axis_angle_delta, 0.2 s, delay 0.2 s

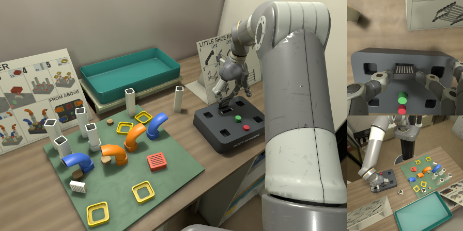R 756 44 126, 1 -1 -100, 63 -78 1, 40, tips 0 -34 176, 30 95 176, 0 30 178, -30 106 172. Camera -29 191 706, 73 6 -69, 16 -98 8

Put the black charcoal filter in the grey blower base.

position: 0.0 0.0 -1.0; rotation: 0.00 0.06 -1.00 0.5; gripper: 2.5; thumb: 0.0 0.8 -0.2; index: 0.0 0.0 0.0; middle: 0.0 -1.2 -0.3; ring: 0.0 0.2 -0.1
